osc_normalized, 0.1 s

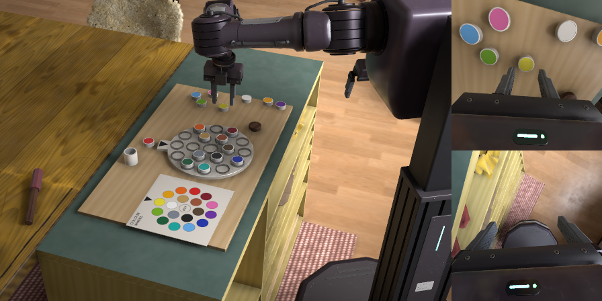R 376 -25 86, 27 1 -96, 1 -100 -1, 110. L 454 398 53, -1 -1 -100, -38 -93 1, 42. Base. Camera -1139 719 1100, 78 -16 -61, -19 -98 2

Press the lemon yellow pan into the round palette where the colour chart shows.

[-0.002, 0.000, 0.001, 0.000, 0.000, 0.000, -1.00, 0.014, -0.001, -0.002, 0.000, 0.000, 0.000, 0.24, 0.000, 0.000, 0.000]
